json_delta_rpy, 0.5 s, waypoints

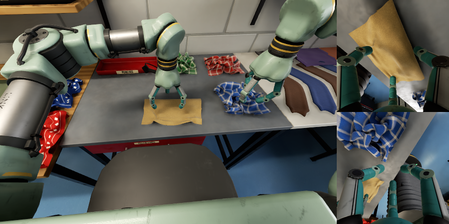R 383 -309 907, -2 0 -100, -100 7 2, 42, tips 0 -30 146, 24 14 146, -25 14 145. L 454 -34 838, -4 0 -100, 100 -6 -4, 102, tips 0 59 147, 51 -29 147, -51 -30 147. Base. Head -5 51. Camera 101 -8 1208, 62 -5 -78, -8 -100 0

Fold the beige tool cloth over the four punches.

{"right": {"position": {"x": -15.0, "y": -45.8, "z": 1.4}, "rotation": {"roll": -0.5, "pitch": -0.8, "yaw": 0.0}, "grip": 0.31, "thumb": {"thumb_x": 0.0, "thumb_y": 0.9, "thumb_z": -0.1}, "index": {"index_x": 1.9, "index_y": 1.6, "index_z": 1.5}, "middle": {"middle_x": -1.9, "middle_y": 0.5, "middle_z": 1.5}}, "left": {"position": {"x": 0.6, "y": -22.0, "z": -14.1}, "rotation": {"roll": -0.1, "pitch": -2.2, "yaw": 0.0}, "grip": 0.75, "thumb": {"thumb_x": 0.0, "thumb_y": 2.3, "thumb_z": 0.0}, "index": {"index_x": 2.1, "index_y": -1.7, "index_z": -1.0}, "middle": {"middle_x": -1.3, "middle_y": -1.2, "middle_z": -1.0}}, "base": {"forward": -0.1, "left": 0.1, "turn_left": 0.0}}
